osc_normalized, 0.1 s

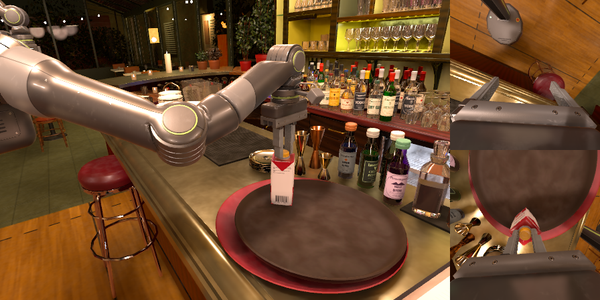R 503 -587 150, 0 0 -100, -98 22 0, 26. L 307 325 304, 0 0 -100, 0 100 0, 110. Camera -77 -886 414, 71 60 -37, 62 -78 -5

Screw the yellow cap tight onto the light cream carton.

[0.002, 0.000, -0.003, -0.005, 0.002, -0.145, 0.63, 0.000, 0.000, 0.000, 0.000, 0.000, 0.000, -1.00]
